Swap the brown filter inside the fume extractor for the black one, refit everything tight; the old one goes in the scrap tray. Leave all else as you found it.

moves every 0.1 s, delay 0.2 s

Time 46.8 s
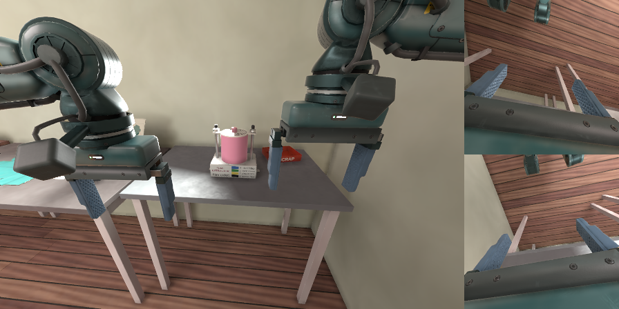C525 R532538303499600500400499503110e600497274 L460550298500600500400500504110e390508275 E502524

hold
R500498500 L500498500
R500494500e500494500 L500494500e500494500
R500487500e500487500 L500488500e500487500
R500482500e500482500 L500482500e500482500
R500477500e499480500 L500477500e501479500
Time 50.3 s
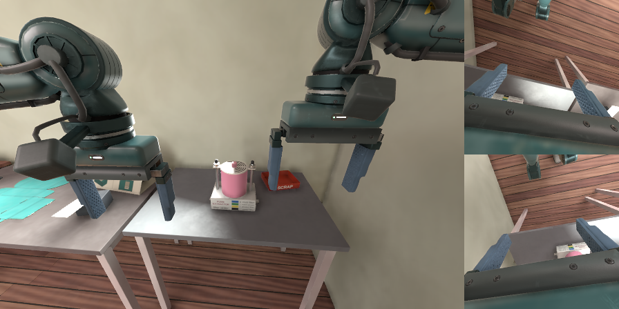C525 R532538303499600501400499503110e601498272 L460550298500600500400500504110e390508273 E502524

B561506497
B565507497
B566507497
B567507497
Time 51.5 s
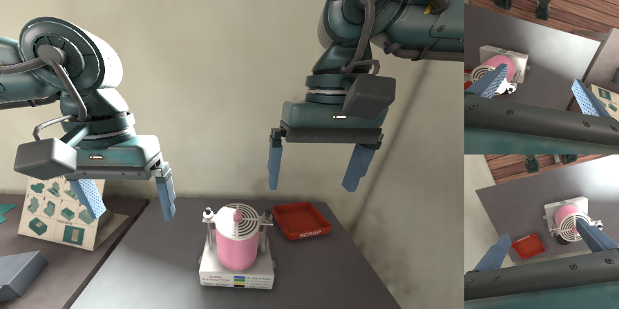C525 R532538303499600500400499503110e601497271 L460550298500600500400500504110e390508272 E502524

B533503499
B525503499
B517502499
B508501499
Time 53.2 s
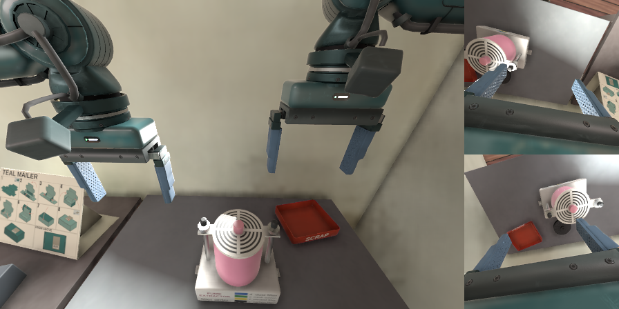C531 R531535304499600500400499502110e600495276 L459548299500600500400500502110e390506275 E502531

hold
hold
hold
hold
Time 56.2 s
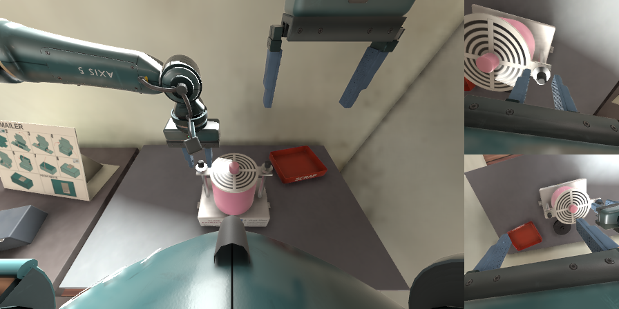C546 R529530307499600500400499500110e599489280 L480580318500600500400500500037e409509298 E500546

hold
hold
hold
hold
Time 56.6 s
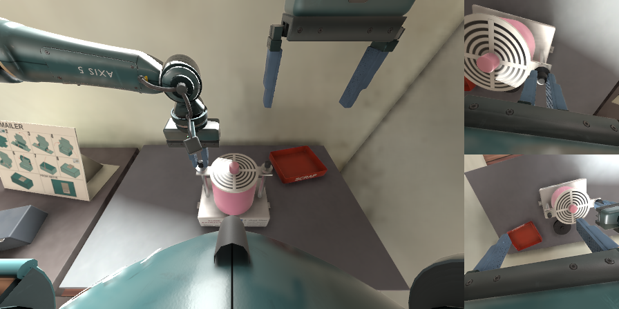C546 R529530307499600500400499500110e599489280 L480580318500600500400500500016e409509298 E500546

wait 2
L500496500
L500491500
L500485500
R500500499500502500460 L500481500
R500506501500512499460 L500487500
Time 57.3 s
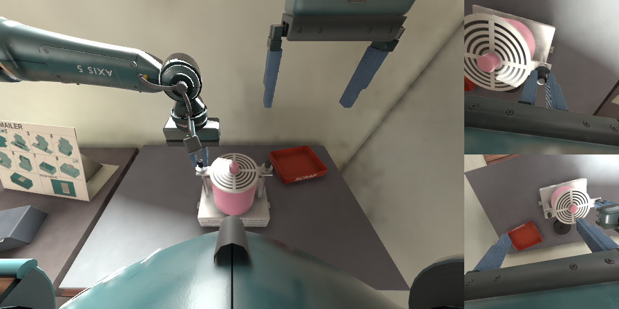C546 R529530307499600500400499500110e599489280 L480578317500600500400500500016e409509298 E500546

R499512504500525499460 L499487501
R497517505500537500460e497493496 L497484501
R497521505500547500460e495491495 L493483502
R497522506500550500460e494491495 L484496506
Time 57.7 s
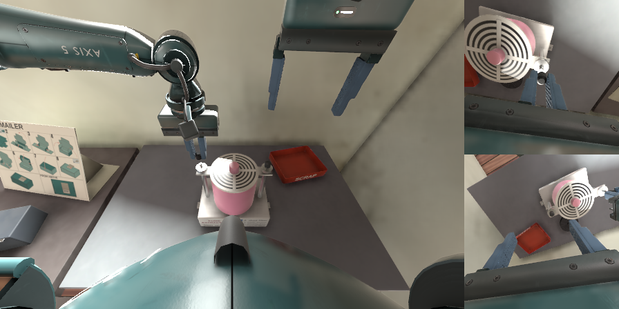C546 R529533308500600500403500526084e598489280 L479572318500600500400500500016e409506296 E500546

R497522507501551500466e493492496 L475513511
R497522507501551499500e491492496 L469528514
R497522506500550500500e489491497 L467536514
R497522506501551500500e488490497 L468540514
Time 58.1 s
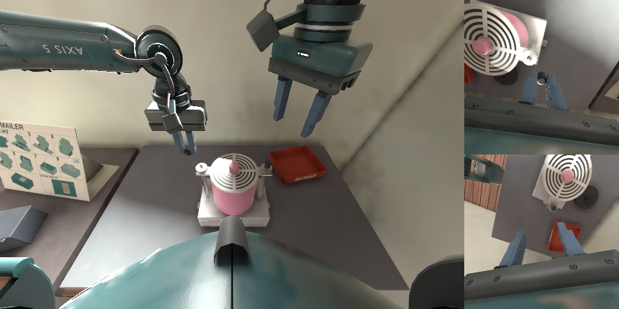C546 R528543311500600500448500586048e596485278 L471573321500600500400500500016e403507294 E500546

R497523506501551500500e488492499 L471542513500500500500
R497523506500551500500e491498505 L477546510
R497522507500551500500e494503509 L483549507
R498522507501550500500e492503509 L491551504
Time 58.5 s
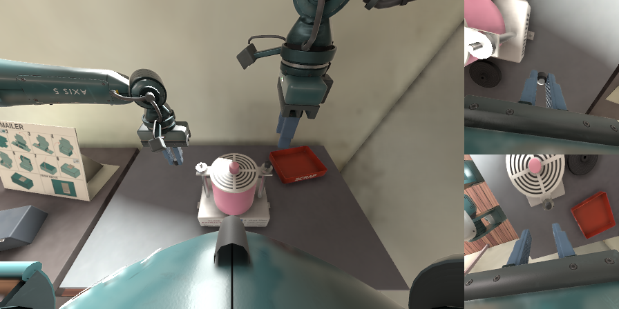C546 R526554314500600500523500597037e591481277 L458591327500600500400500500016e395517292 E500546

R497522506501550500500e493504509 L498552502
R497522506501551500500e492504510 L500552501
R497522506500550500500e492505511 L500552500
R498518505500541500500e493505509 L500547500
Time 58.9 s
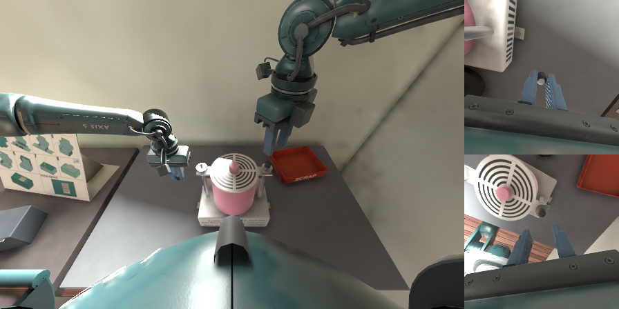C546 R525563316500600500584500554037e587483281 L455614328500600499400500501016e395527294 E500546

R498513504500530499500e497506508 L500541500
R499506502501516500500e500505506 L500529500
R500502500501505500500e502502502 L501519500
R500500499500501500500 L501514500
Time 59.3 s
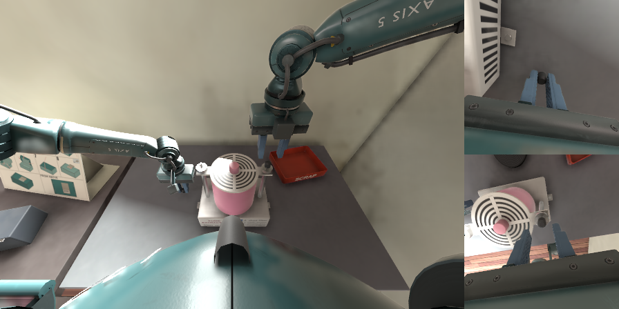C546 R524571318500600500600500502037e584485286 L454634328500600499400500501016e398538298 E500546

L500511500
L499506500
hold
hold
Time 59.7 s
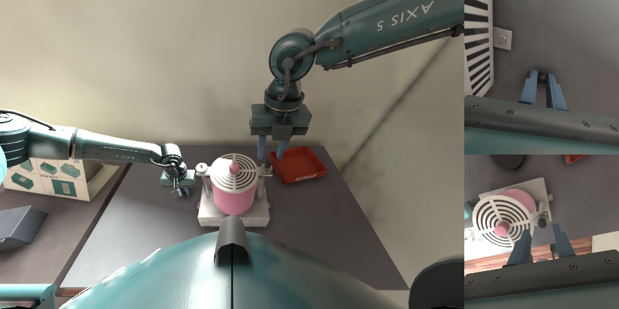C546 R524571318500600500600500499037e585486286 L455639328500600500400500500016e400542300 E500546

R501507501 L500501500500500500521
R501514501 L500500500
R500515501
R500513500e501508507
R500512500e503510508
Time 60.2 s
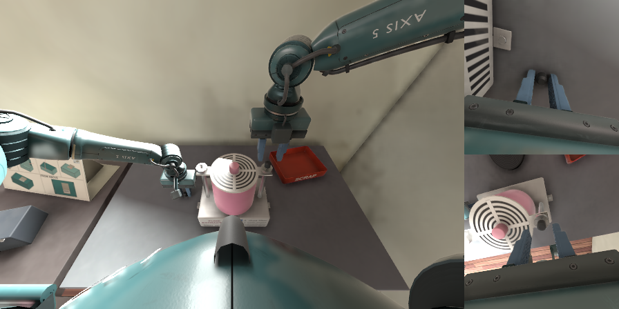C546 R524574319500600500600500499037e584487287 L455639328500600500400500500028e400542300 E500546

R500509500e503509506
R500505500e502505504
hold
hold
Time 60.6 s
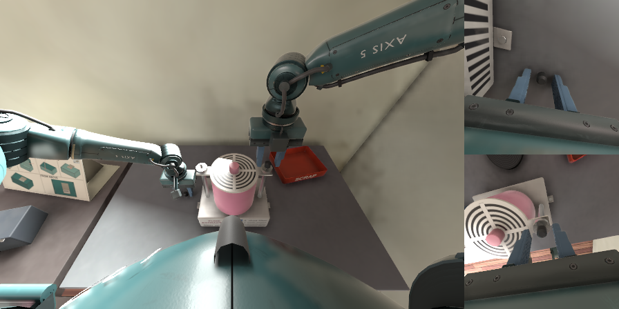C546 R524579319500600500600500499037e585490290 L455639328500600500400500501037e400542299 E500546

R500500500500500500463
hold
R500500500
hold
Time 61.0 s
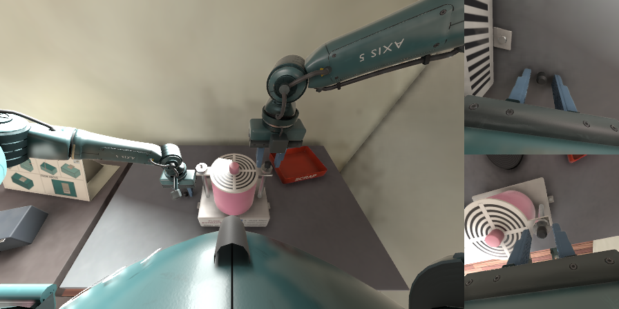C546 R524580319500600500600500499037e585491291 L455639328500600500400500500037e400542300 E500546

hold
hold
hold
hold
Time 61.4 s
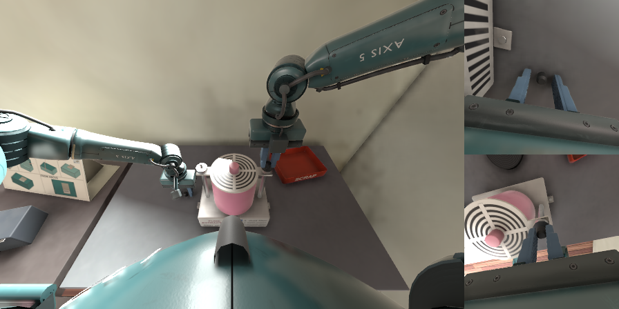C546 R524580319500600500600500500015e585491291 L455639328500600500400500501037e400542300 E500546

R500496500 L500492500
R500491500 L500482500
R500485500 L500469500
R500481500 L500457499
R500487500 L499451499e491473491
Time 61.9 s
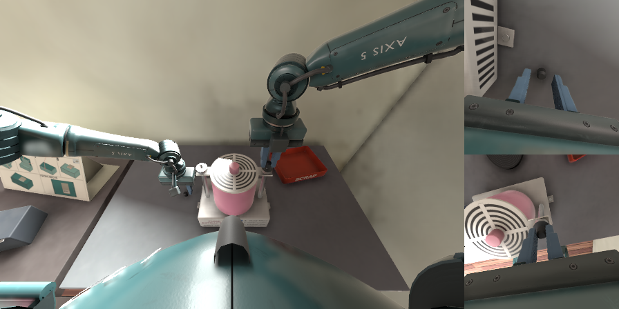C546 R524578318500600500600500500015e586491290 L455634328500600500400500500037e399540299 E500546

R500488501 L500448500e492471490
R502484502500501500500 L500447500
R506483503500502500500 L501447499499502500500
R513497508500505500500 L505448497499506500500
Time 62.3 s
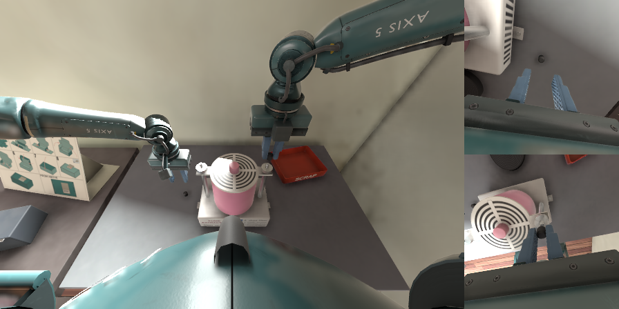C546 R524571319500600500600500499015e587489288 L455611328500600500400500501037e395528295 E500546

R519514514500508500500 L510449496500512500515
R523530517500510500500e515521511 L516452494500520500500e507477498
R524539517500512500500e522535516 L521455491499525500500
R524543517500513500500e523542516 L523462490500526500500
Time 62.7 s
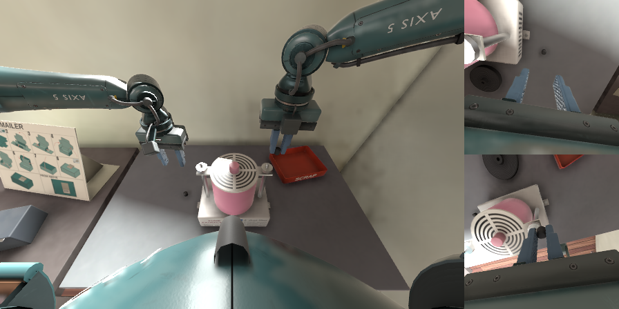C546 R531572324500600500600500490015e591490287 L458588327501600500401500514047e393519291 E500546

R523544516500512500500e519541513 L523472490500524500500
R518545513501510500500e513535510 L529485488499523500500
R514548510501508500500e509535510 L535496485500523500500
R509549507501505500500e504535511 L531502487500519500500
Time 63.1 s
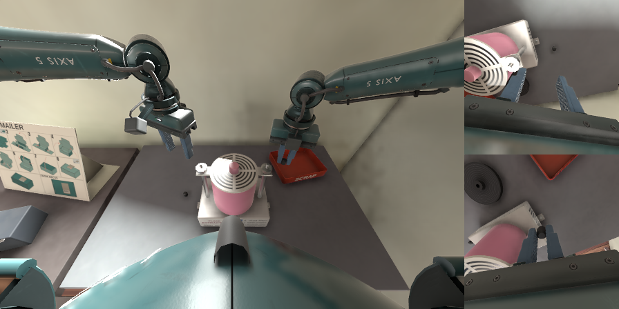C546 R541592331500600499596500472015e600507293 L468574323500600500414500550052e398511292 E500546

R505551503500503500500e500533511 L521504492500514500500
R501552501e499536510 L510503496500507500500
R499550500e495535510
R499545500
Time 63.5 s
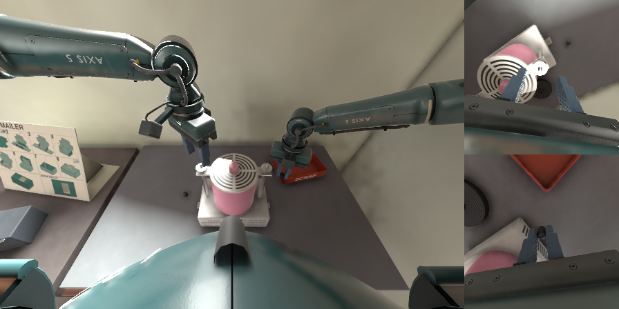C546 R545614333500600499594500465015e601522298 L479574318500600500430500571052e407509298 E500546

R500538500 L500500500
R500527500
R500519499e499515502
R500513500e501515499
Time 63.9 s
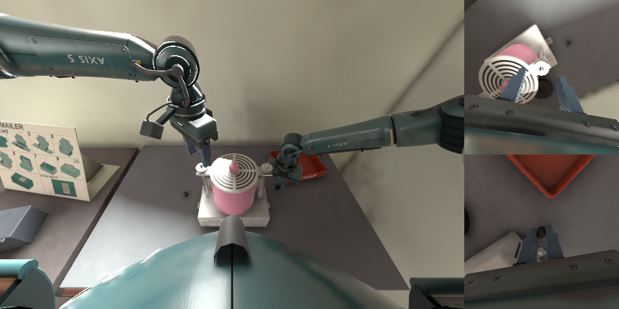C546 R545633333500600499594500465015e599535302 L480574318500600500430500571052e408509298 E500546

R500511500e501513499
R500506500e501508499
Re500502500
hold
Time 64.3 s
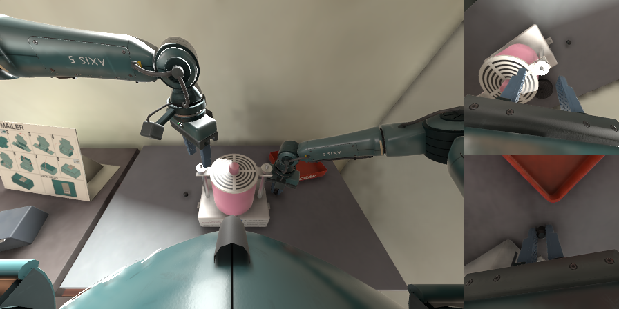C546 R545639333500600500594500465016e599542302 L480575318500600500430500571052e408509298 E500546

hold
R500501500500500500521 L500502501500512500500
R500500500 L500507501500524500500
L500512500500527500500
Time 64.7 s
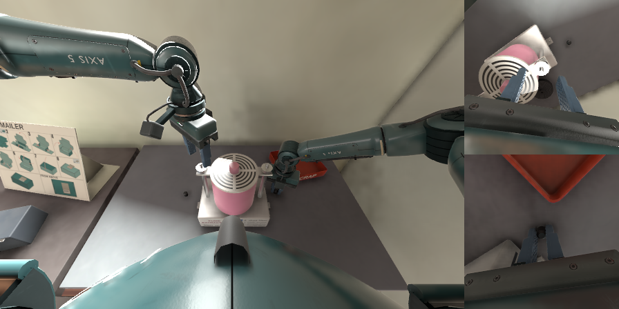C546 R545638333500600500594500465015e599542302 L480574318500600500431500573052e408509298 E500546

L500514500500524500500
L500516500500514500500
L500517500
L500515500e502503502
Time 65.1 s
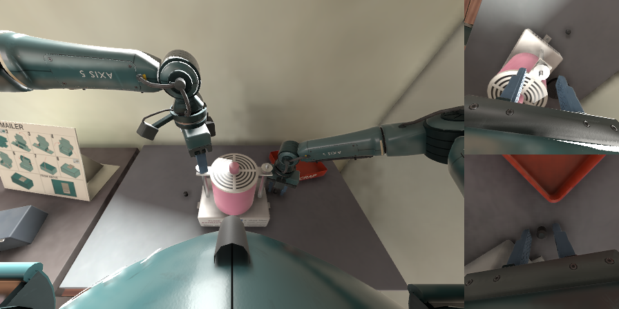C546 R545638333500600500594500465036e599542302 L480580318500600500463500593052e408514300 E500546

L500512500500500500460
L501506500500500500460
L500502500500500500460
L500500500500500500460
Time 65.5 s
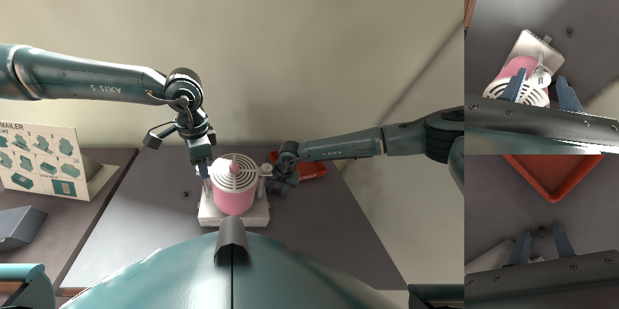C546 R545638333500600500594500465036e599542302 L480586318500600500464500593046e408516301 E500546

L500500500500500500467
hold
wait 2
R500492500 L500500501500482500500
R500481500 L500499501500462500500
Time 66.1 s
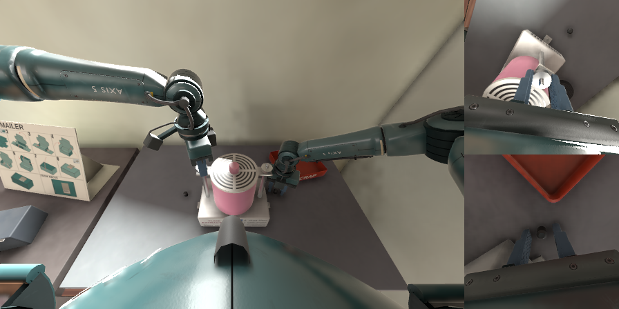C546 R545638333500600500594500465036e599542302 L480586318500600500464500593028e408517301 E500546

R503468499500503500500 L500499501500450500500e502492498
R506459498500508500500 L500499501500445500500
R511455495500515500500 L500499501500443500500
R515455493500521500500 L500499501500442500500e503488497
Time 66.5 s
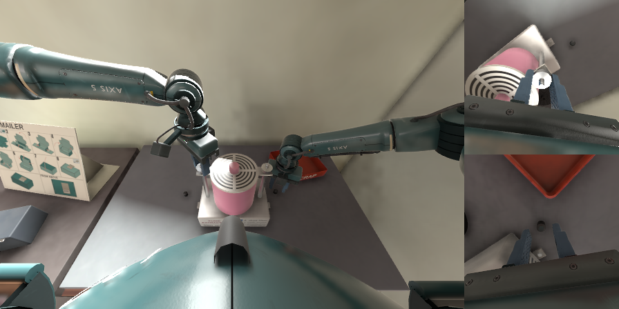C546 R545630333500600500593500463036e601537301 L480586318500600500425500566028e409515301 E500546

R517454492500524500500 L500499501500441500500
R518455492499525500500 L500498501500441500500
R518455492499525499500e517479477 L500498501500441500500e504488497
R518455492500525499500e515479477 L500498501500441500500
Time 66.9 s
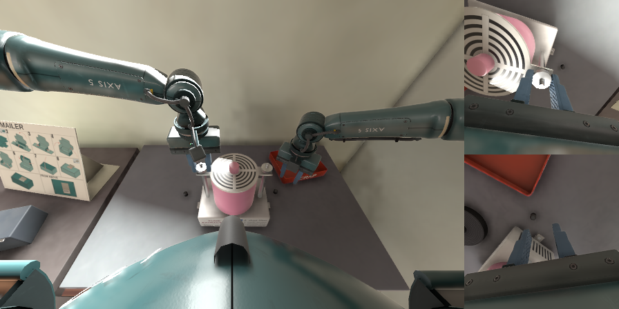C546 R551610330500600501579501438036e610527293 L480586318500600500401500485028e410511300 E500546

R518455492500525500500 L500498501501442500500
R519455492499525500500 L500498501501442501500
R518456492499525500500 L500498501500441500500e507486496
R516460493500522499500 L501498501500442500500
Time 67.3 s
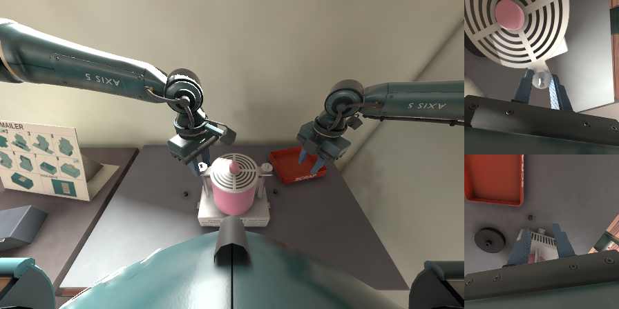C546 R559589326500600501549501413036e618519282 L480586318500600500450500414028e411506298 E500546

R512470495500517499500 L501497501500442500500
R508480497500511500500 L501497501501441500500e509484494
R504491499499505500500 L501497501501442500500
L501497501501442500500
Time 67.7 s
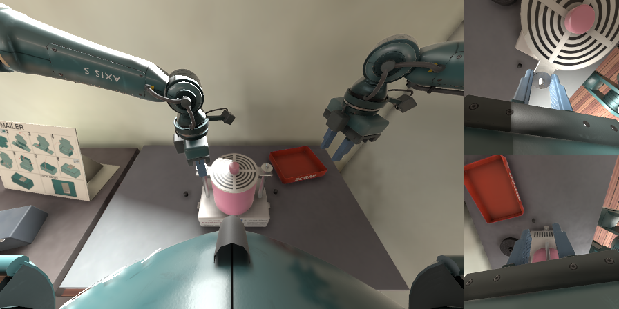C546 R566572323500600501518501402036e622516273 L480586318500600500536500407028e414501297 E500546

R500501500500500500500 L501497502501442500500e512482492
L500497502501442500500
L500496502501441500500e507489494
L500496502501441500500e504494496
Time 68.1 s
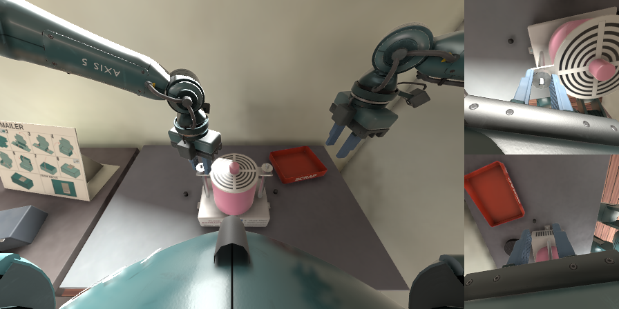C546 R567570323500600500513500401036e623515272 L480586317500600500595500469028e419494294 E500546

L500496502501442500500e503495497
L500496502500442500500e500498499
L500496502500441500500e504495497
L500496502501442500500e510488493
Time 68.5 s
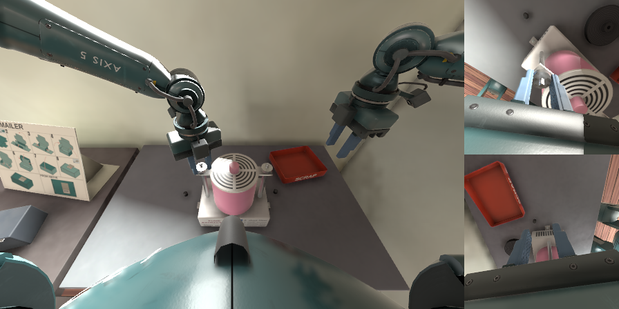C546 R567570323500600500513500401036e623515272 L480585317500600500584500554028e421491292 E500546

R500500500 L500496502501448501500
L500496502500457500500
L500496502500475500500
hold
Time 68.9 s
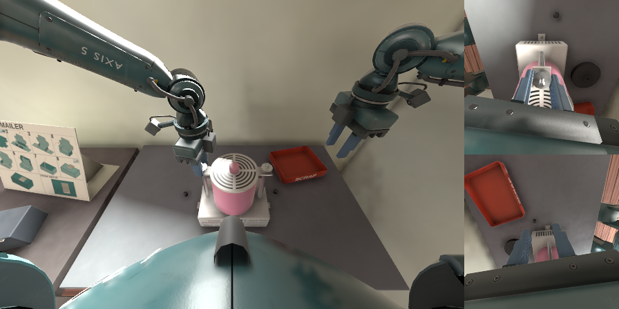C546 R567570323500600500513500401036e623515272 L480585317500600500515500599028e424488291 E500546

L500496501501499500500
hold
hold
L500496502501500500513
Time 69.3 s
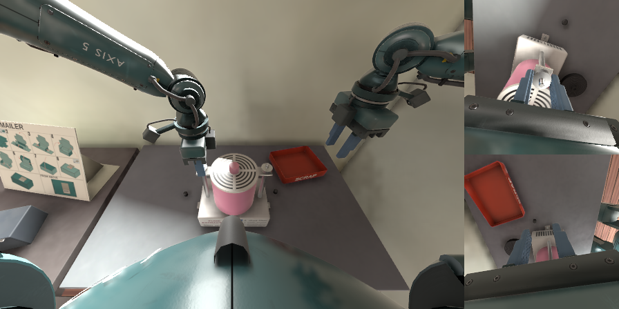C546 R567570323500600500513500401036e623515272 L480585317500600500492500600028e426486289 E500546

hold
L500496501
hold
L500501499500503501500
